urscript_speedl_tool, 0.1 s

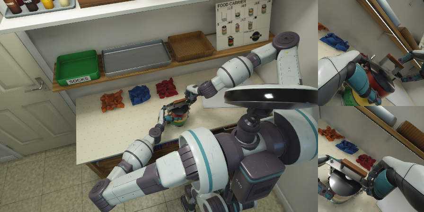R 194 1017 775, 0 100 0, -38 0 93, 19, tips 21 37 153, 34 76 154, 9 78 154. L 90 1099 728, 86 26 45, 46 0 -89, 112, tips 22 6 154, 29 -128 154, 6 -126 155. Base. Camera 2036, -2 81 58, 100 2 0

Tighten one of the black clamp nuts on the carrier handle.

speedl(in_tool([0.000, 0.000, 0.000, -0.01, 0.02, 0.70]), a=5) # right
rq_move(246) # right
set_thumb([0.000, 0.000, 0.000]) # right
set_index([0.000, 0.000, 0.000]) # right
set_middle([0.000, 0.000, 0.000]) # right
speedl(in_tool([0.000, 0.000, 0.000, 0.00, 0.00, 0.00]), a=5) # left
rq_move(46) # left
set_thumb([0.000, 0.000, 0.000]) # left
set_index([0.000, 0.000, 0.000]) # left
set_middle([0.000, 0.000, 0.000]) # left
set_base([0.000, 0.000, 0.00])
